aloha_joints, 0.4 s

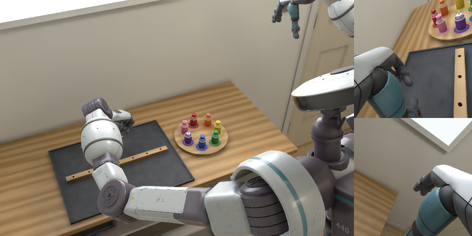R joints 103 63 -47 106 -112 99 -140, 695 -401 531, 0 0 -100, 99 -14 0, 119, tips 21 -14 152, 30 130 154, 6 130 155. L joints 75 33 -42 62 80 -70 -49, 877 257 82, 0 -2 -100, -50 86 -1, 12, tips 24 -35 133, 26 -81 136, 9 -54 93. Torso joints 495. Camera -356 694 1272, 66 -38 -64, -49 -87 1
[1.304, 0.576, -0.735, 1.085, 1.391, -1.229, -0.851, 0.10, 0.024, -0.035, 0.133, 0.026, -0.081, 0.136, 0.009, -0.054, 0.093, 1.793, 1.102, -0.812, 1.852, -1.949, 1.732, -2.439, 1.00, 0.021, -0.014, 0.152, 0.030, 0.130, 0.154, 0.006, 0.130, 0.155, 0.495]

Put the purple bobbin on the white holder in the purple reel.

[1.327, 0.607, -0.683, 0.910, 1.413, -1.239, -0.988, 0.10, 0.024, -0.036, 0.133, 0.026, -0.081, 0.136, 0.009, -0.054, 0.093, 1.793, 1.101, -0.812, 1.852, -1.948, 1.733, -2.439, 1.00, 0.021, -0.014, 0.152, 0.030, 0.130, 0.154, 0.006, 0.130, 0.155, 0.495]
